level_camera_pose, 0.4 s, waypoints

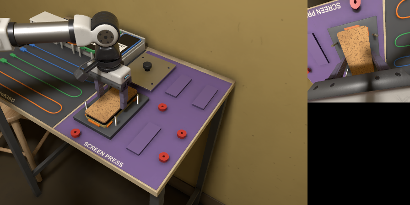R -105 573 611, 0 100 1, -84 -1 54, 73. Base. Camera 1471, 2 69 72, 100 -3 0
R474643403500600501416499554073 B500500500

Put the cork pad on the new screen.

R474644403500600501415499553069 B499500500
